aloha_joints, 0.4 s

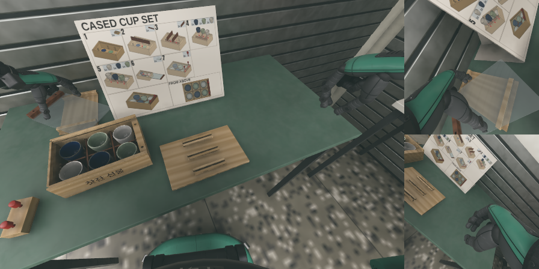R joints 90 109 -69 134 100 -60 2, 381 -330 1003, 0 0 -100, 91 42 0, 13, tips 15 33 124, 24 61 125, 6 61 126, -10 40 66, -21 39 59. L joints 97 70 -99 83 98 -45 -17, 592 399 868, 0 6 -100, -91 42 2, 96, tips 15 12 123, 24 -106 124, 6 -107 125, -10 -41 68, -21 -39 63. Torso joints 216. Base. Camera 147 -9 1255, 58 -8 -81, -10 -99 2
[1.701, 1.224, -1.722, 1.441, 1.703, -0.778, -0.295, 1.00, 0.015, 0.012, 0.123, 0.024, -0.106, 0.124, 0.006, -0.107, 0.125, -0.010, -0.041, 0.068, -0.021, -0.039, 0.063, 1.579, 1.900, -1.210, 2.339, 1.745, -1.050, 0.030, 0.13, 0.015, 0.033, 0.124, 0.024, 0.061, 0.125, 0.006, 0.061, 0.126, -0.010, 0.040, 0.066, -0.021, 0.039, 0.059, 0.216, 0.000, 0.000, 0.000]

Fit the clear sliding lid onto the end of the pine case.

[1.761, 1.239, -1.712, 1.472, 1.581, -0.837, -0.059, 0.79, 0.015, -0.002, 0.125, 0.024, -0.088, 0.126, 0.006, -0.093, 0.126, -0.010, -0.040, 0.066, -0.021, -0.039, 0.060, 1.579, 1.899, -1.211, 2.339, 1.745, -1.050, 0.030, 0.13, 0.015, 0.033, 0.124, 0.024, 0.061, 0.125, 0.006, 0.061, 0.126, -0.010, 0.040, 0.065, -0.021, 0.039, 0.058, 0.216, 0.000, 0.000, 0.000]
